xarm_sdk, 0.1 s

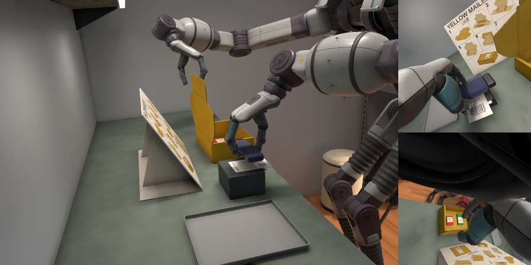R 730 -147 265, 8 20 -98, -93 37 0, 39, tips 21 28 153, 30 88 155, 6 88 154. L 590 323 134, 2 0 -100, -98 -21 -2, 44, tips 22 -26 153, 30 -90 154, 5 -91 154. Base. Camera 751 1185 489, -2 -95 -32, -100 5 -8
right.set_servo_cartesian([730.0, -146.6, 264.9, 179.9, 12.5, -111.5])
right.set_gripper_position(278)
right.move_thumb(21.3, 28.4, 153.0)
right.move_index(30.1, 87.8, 154.7)
right.move_middle(6.2, 87.7, 154.4)
left.set_servo_cartesian([590.2, 323.0, 134.1, -179.0, -0.2, -78.1])
left.set_gripper_position(313)
left.move_thumb(21.7, -26.2, 153.0)
left.move_index(29.6, -90.0, 154.3)
left.move_middle(5.4, -90.8, 154.1)
base.move(0.0, 0.0, 0.0)

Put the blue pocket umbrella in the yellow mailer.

right.set_servo_cartesian([730.1, -146.6, 264.6, 179.9, 12.5, -111.5])
right.set_gripper_position(276)
right.move_thumb(21.5, 28.6, 153.0)
right.move_index(30.1, 87.2, 154.6)
right.move_middle(6.2, 87.8, 154.4)
left.set_servo_cartesian([570.1, 266.3, 137.1, -179.4, -0.1, -78.2])
left.set_gripper_position(208)
left.move_thumb(24.6, -59.8, 143.7)
left.move_index(29.4, -68.3, 149.0)
left.move_middle(5.7, -79.3, 150.9)
